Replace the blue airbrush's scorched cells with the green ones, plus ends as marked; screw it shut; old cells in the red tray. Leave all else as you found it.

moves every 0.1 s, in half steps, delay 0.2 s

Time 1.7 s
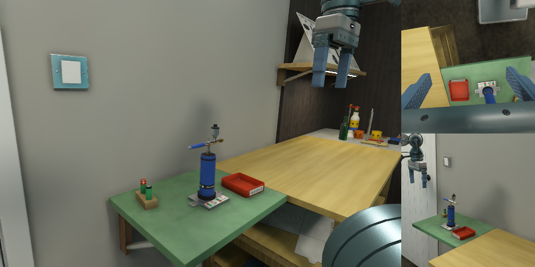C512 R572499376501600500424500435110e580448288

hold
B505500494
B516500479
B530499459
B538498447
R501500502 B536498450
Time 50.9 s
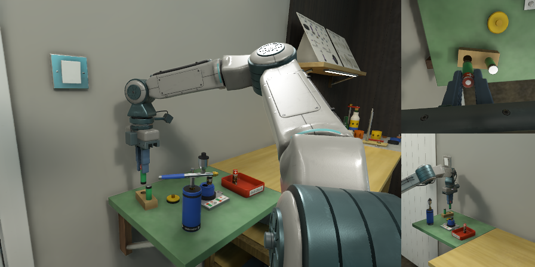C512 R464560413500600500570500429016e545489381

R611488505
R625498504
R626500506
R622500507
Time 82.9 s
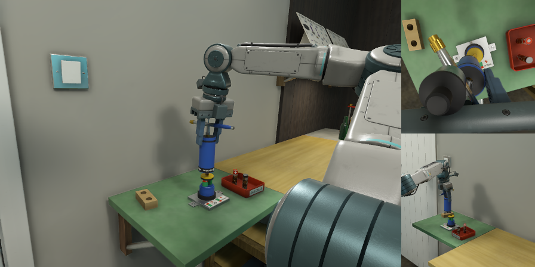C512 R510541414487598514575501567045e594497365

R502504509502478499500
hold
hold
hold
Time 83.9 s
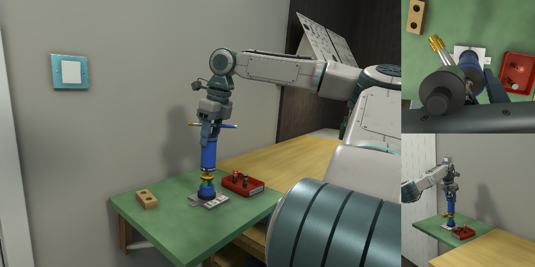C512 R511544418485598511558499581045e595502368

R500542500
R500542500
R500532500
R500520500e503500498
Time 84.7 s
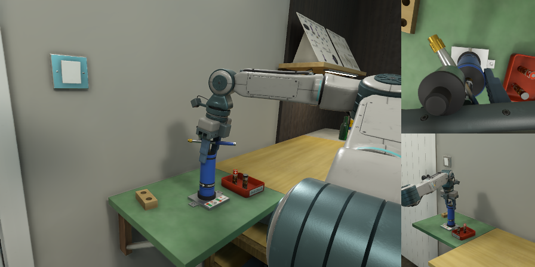C512 R511555417485598512558500581045e596506368

R500502503500540500500
R500502503500574500500
R500502503500604500500
R500502503500620500500e461434491
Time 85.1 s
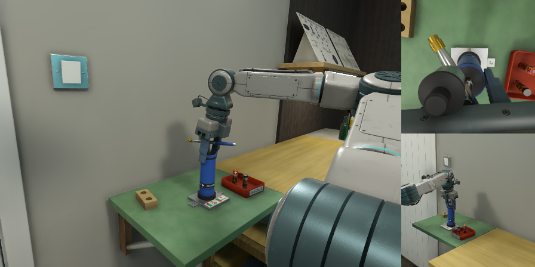C512 R511555417487598514571500570045e595501366

R501502502500624500500
R501502502500624500500
R500502500499626498500e441446501
R500502500499624498500
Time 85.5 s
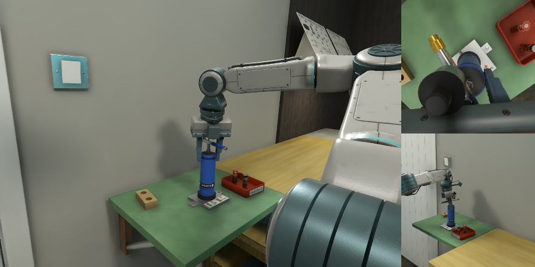C512 R511555418500598520600500497045e587488365

R502502499500624500500
R500502497500624500500
R500502497499624498500
R500502497499624498500
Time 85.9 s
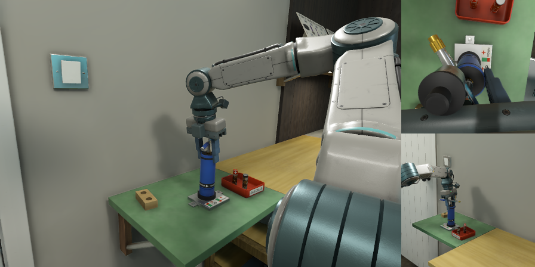C512 R512555417515598513563501422045e575479365

R499502498499624498500
R498502497499624498500
R498502497500624500500
R498502497500624500500
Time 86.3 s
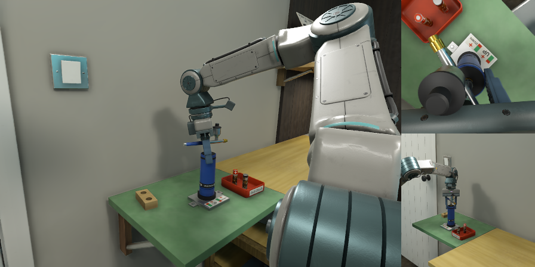C512 R512555417519598497483501401045e567476366

R496502498500624500500
R497502500498624501500
R497502500498624501500
R497502500500624500500
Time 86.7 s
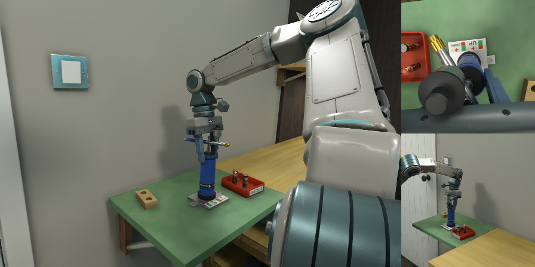C512 R512555417510598484414500449045e564473365

R497502500500624500500
R497502500500624500500e491466467
R498502501500624500500
R498502501500622500500
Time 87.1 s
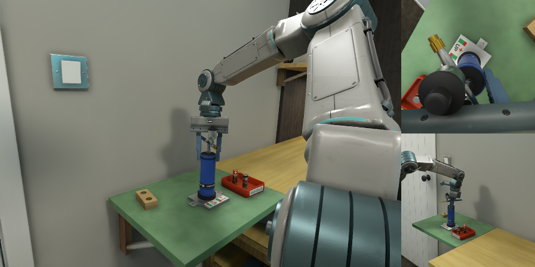C512 R511556416494598483405500531045e564468359

R498502501500622500500e494468462
R498500501500624500500e500474463
R500500503500624500500e498474464
R500502503500624500500
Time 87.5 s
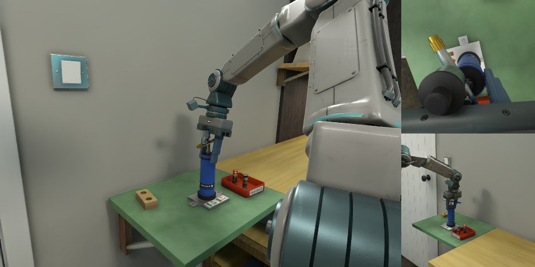C512 R511556417483598493461500592045e562461351

R500502503500622500500
R500502503500622500500
R501502502500618500500
R501502502500594500500
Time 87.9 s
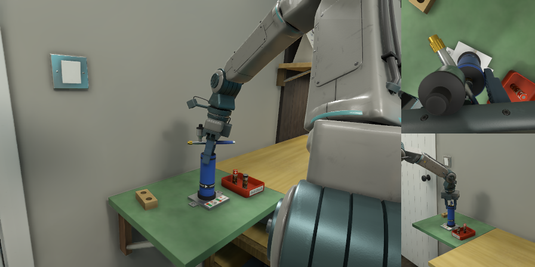C512 R511556417483598509544500590045e555454344

R502500499498562501500e454486482
R502500499498530501500
hold
hold
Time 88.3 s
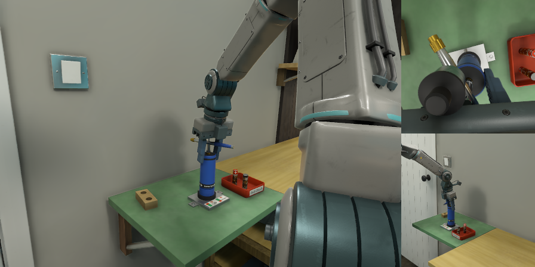C512 R511556417490598517586500551045e545451339

hold
R500498500500500500500
hold
hold
hold
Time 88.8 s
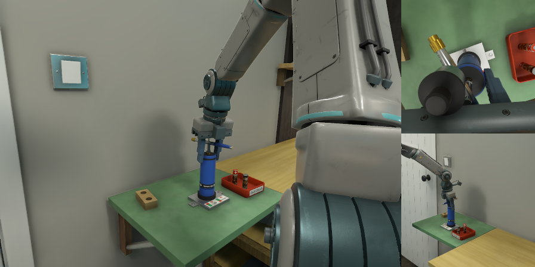C512 R511556417491598517587500549045e545451339

R500500500500500500540
R500500500500500500540
R500500500500500500540
R500500500500500500519
hold
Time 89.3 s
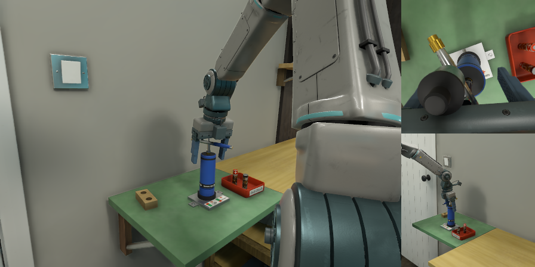C512 R511556417491598517587500549100e545451339

hold
R500494500500498500500
R500482500500492500500e512500496
R500460500500476500500e522498489
R500432500498442501500e539498486
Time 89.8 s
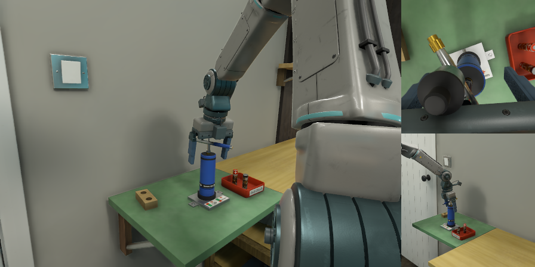C512 R511555418490598517587500550104e546451339

R500414500500410500500e553502491
R500424500500390500500e559512509
R500450500500382500500e557524527
R500478500498378501500e554536547
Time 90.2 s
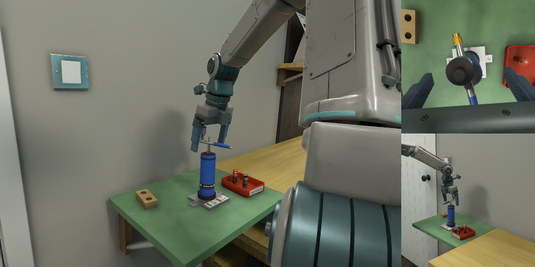C512 R511542417485598511556499583104e555451337

R500494500498378501500e550544558
R500500500498378501500
R500502500500378500500
R500502500500378500500
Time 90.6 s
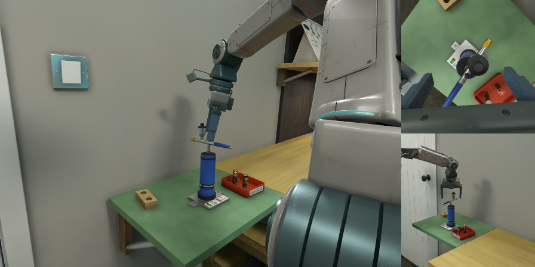C512 R511537417482598496477500597104e565459347

R499502498500378500500
R499502498500378500500
R500500500500378500500
R500500500498378501500e488526531
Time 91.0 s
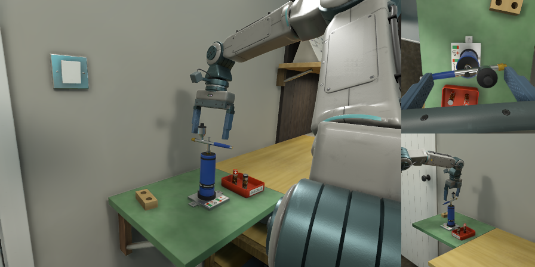C512 R511537417491598484412500547104e569469358

R500500500498378501500
R499500498500378500500
R500500500500378500500
R500500500500378500500
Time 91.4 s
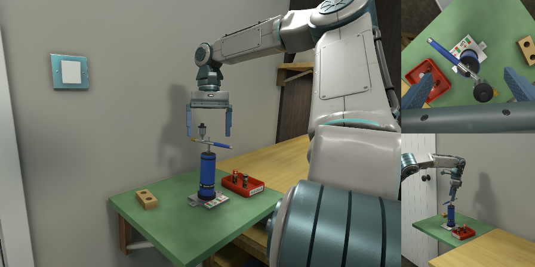C512 R511537417506598482406500465104e567474364

R499500498500378500500
R502500499500380500500
R502500499500380500500
R500500500498378501500
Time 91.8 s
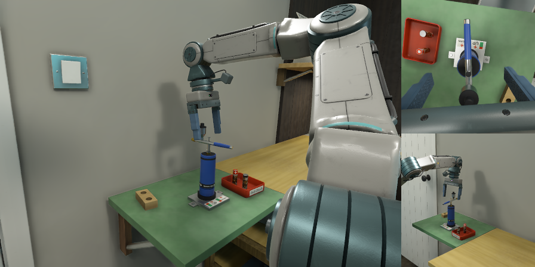C512 R511537417518598493464500407104e570478366

R500500500498378501500
R502502499498378501500e548534502
R502502499501378502500
R500500500501378502500e552548504
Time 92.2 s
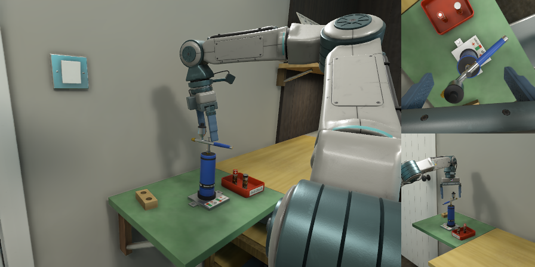C512 R511537417517598509546500411104e578483367

R500500500500378500500
R500500500500378500500e546560508
R500508500500378500500e543548501
R500524500498378501500e539546499
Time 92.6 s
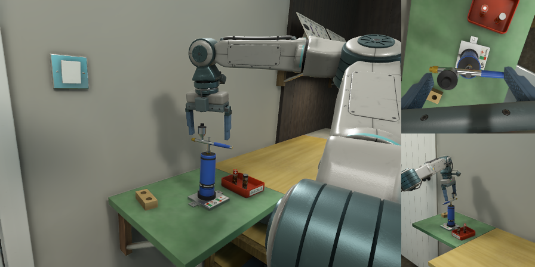C512 R511537417505598519597500475104e588493367

R499548498500382500464e534546499
R499576498500388500500e533550501
R500586500500406500500e523532498
R500570500498440501500e514522499
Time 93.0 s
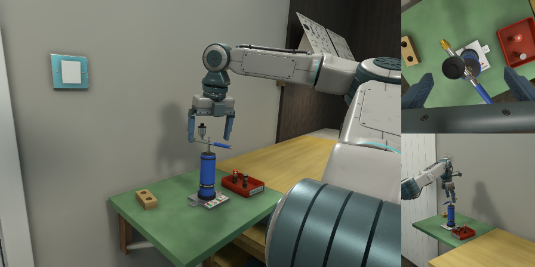C512 R511543417490598516584500554089e595502367

R500542500501472502500
R500520500
R500506500500498500473
hold
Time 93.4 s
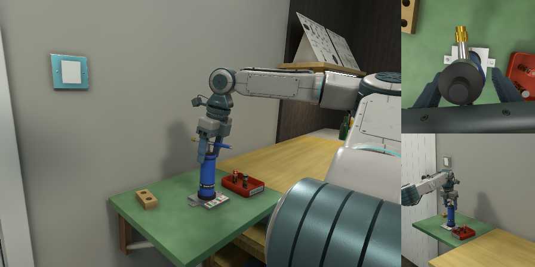C512 R511556417484598512558500581068e597506367

hold
hold
R499498498500500500494
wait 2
R500498500500518500500
R500498500500542500500
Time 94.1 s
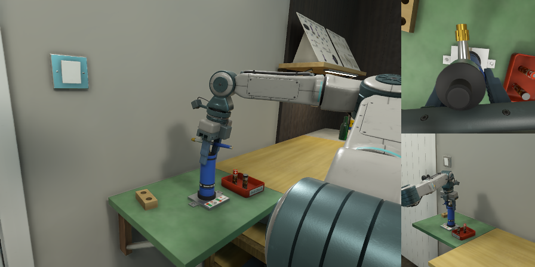C512 R511556417484598512558500581045e597506367

R500498500499578498500e486458491
R500498500499606498500
R500498500499622498500
R500498500499626498500e449432495
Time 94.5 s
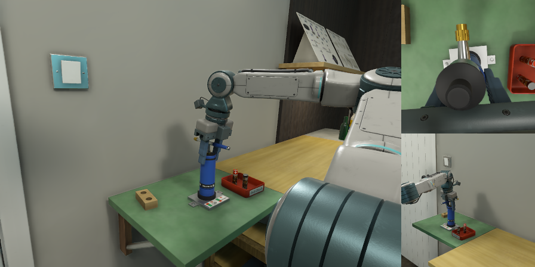C512 R511556417489598516584500555045e594498366

R500498500499626498500
R500498500499626498500
R500498500499626498500
R499498498499628498500e440462510
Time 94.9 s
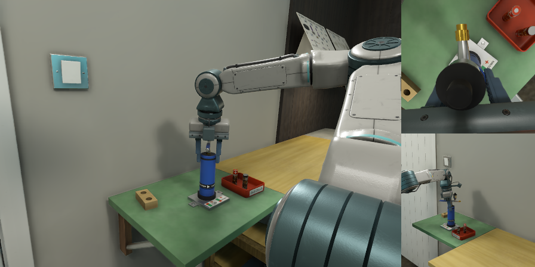C512 R511556417505598519596500472045e584485365

R499498498499628498500
R499498498499626498500
R499498498499626498500
R499498498499626498500
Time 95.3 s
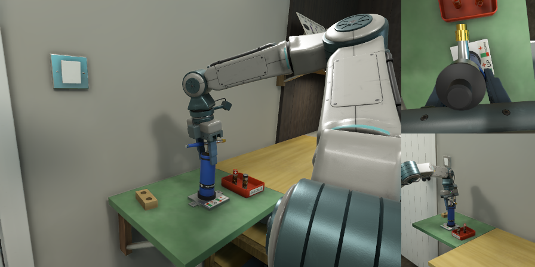C512 R511556417517598508540501408045e572479366

R499498498499626498500
R499498498499626498500
R500498500500626500500
R500498500500626500500
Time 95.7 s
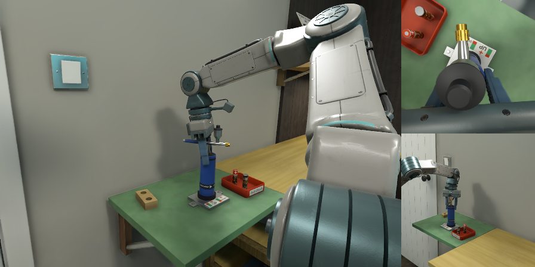C512 R511557417517598492456501410045e566476367

R500498500500626500500
R500498500500626500500
R500498500500626500500e494472472
R500498500500624500500
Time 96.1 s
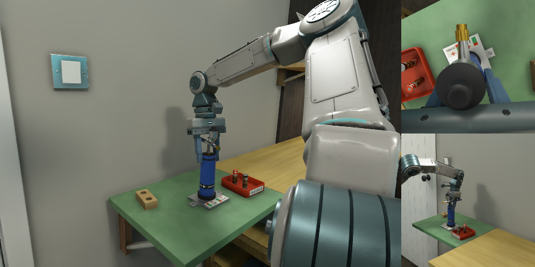C512 R511557417505598482403500477045e565473364

R500498500500618500500
R500496500500608500500
R500496500500592500500
R500496500500580500500
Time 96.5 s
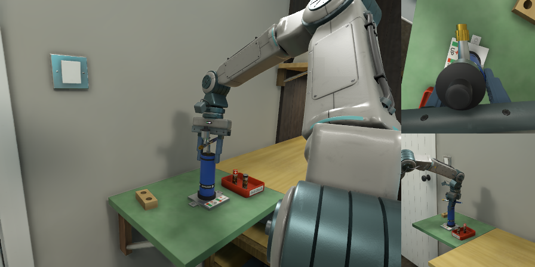C512 R511557417489598485418500557045e564466357

R500496500500574500500e499480476
R500496500500572500500
R500496500500570500500e502484479
R500496500500570500500
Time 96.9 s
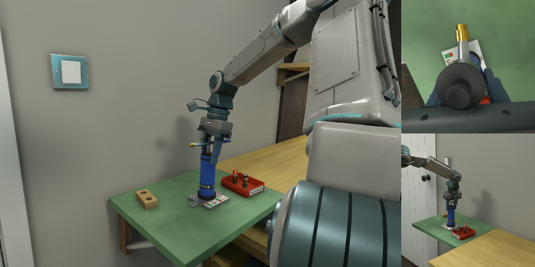C512 R511557417483598493461500592045e563462352

R500496500500570500500e493484478
R500496500500572500500
R500496500500572500500
R500496500500572500500
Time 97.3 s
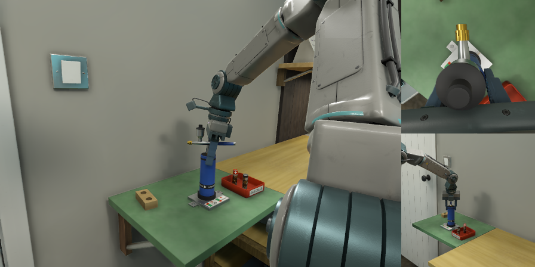C512 R511557417481598502509500600045e561458348

R500496500500570500500
R500496500500570500500
R500496500500570500500
R500496500500568500500
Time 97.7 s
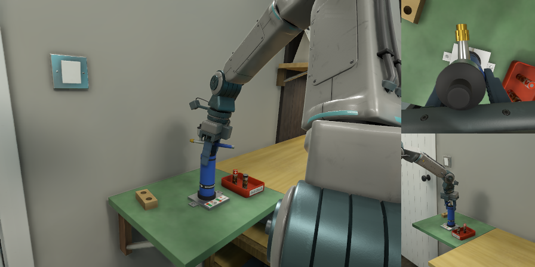C512 R511557417484598511555500584045e554454343

R500496500500554500500
R502496499498536501500e465488486
R502494499498518501500
hold
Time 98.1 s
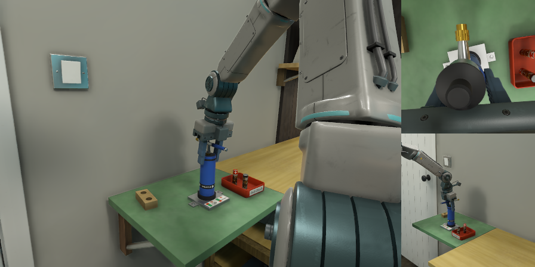C512 R511557417490598516584500554045e547451340

hold
R502494499498500501510
hold
hold
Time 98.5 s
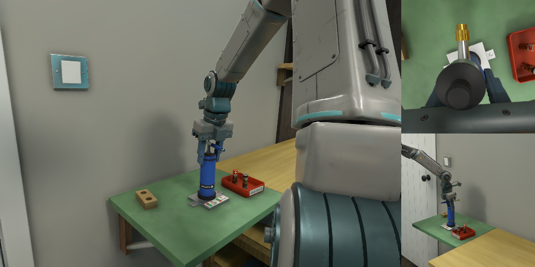C512 R511557417490598517587500550045e545451339

hold
hold
R497504500500492500500
R497502500502480499500e522508509
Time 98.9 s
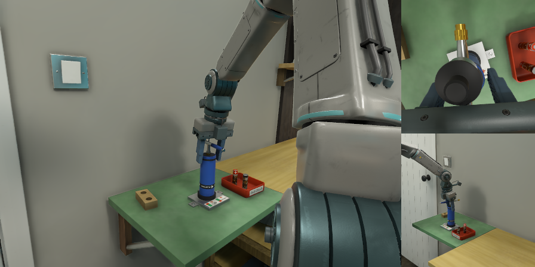C512 R511556417490598516587501550055e545451339

R500502500502456499500e546514516
R503500500500438500500
R503500500500444500500
R497500500500462500500
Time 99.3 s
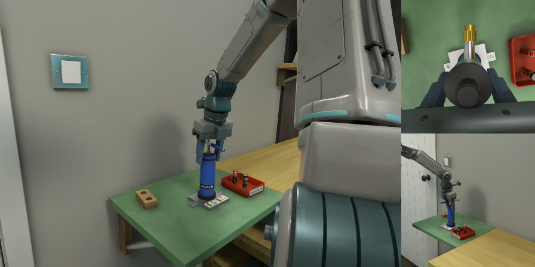C512 R511556417487598515575499567055e552453342

R497500500500482500500
R500500500498494501486
hold
R499500498500500500500
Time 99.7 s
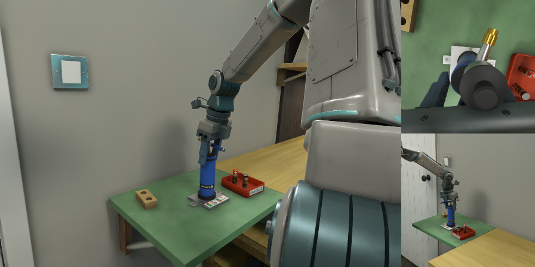C512 R511556417484598511557500582055e556455343

R500500500
hold
R500500500500500500494
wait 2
R500500500500512500500
R500500500500526500500
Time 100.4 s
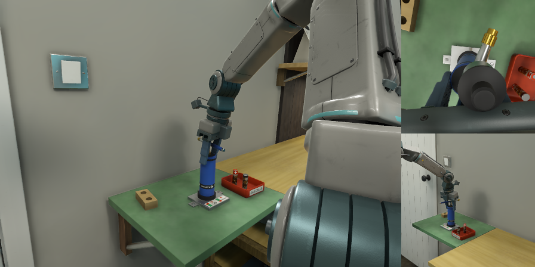C512 R511556417484598511557500582045e556455344

R500500500500546500500
R500500500500558500500
R500500500500498500500
hold
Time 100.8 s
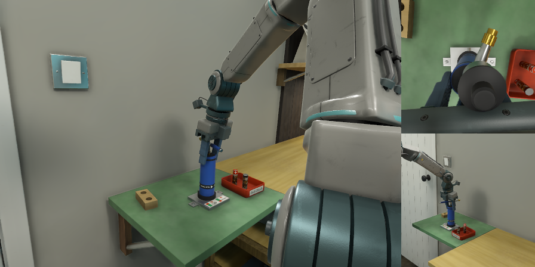C512 R511557417486598514570500572046e552453342

hold
hold
hold
R502500499497504500500
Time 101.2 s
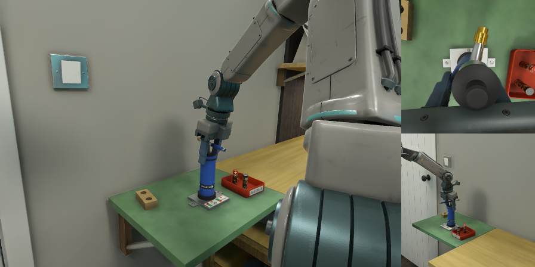C512 R511557417485598514566499575045e554454342

R502500499497510500500
R502500499497522500500
R500500497497528500500
R500500497497526500500
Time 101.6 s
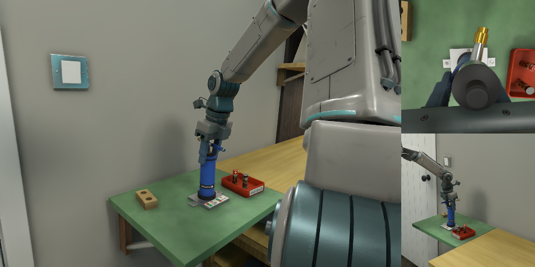C512 R511557417486598514569500572045e553453342

R500500497497518500500
R500500497497518500500
hold
hold
